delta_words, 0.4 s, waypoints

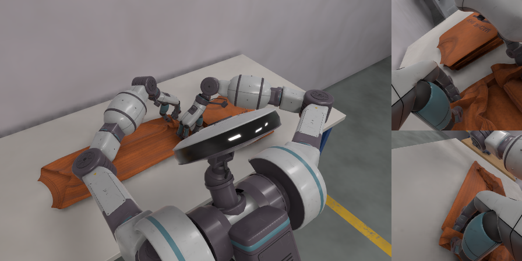R 19 971 1063, 0 100 0, -79 0 -61, 7, tips 23 50 148, 29 75 152, 6 79 152. L -85 972 1191, 0 100 0, -79 0 -61, 6, tips 23 -50 148, 30 -73 151, 6 -79 152. Base. Camera 1792, 3 66 75, 100 -4 0

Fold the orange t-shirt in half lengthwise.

R left 3 down 4 near 2 cw 1 close 7t500507499i500493499m500494500 L left 5 down 4 near 2 tipaway 0 close 6t500493499i500507499m500506500 B500500500
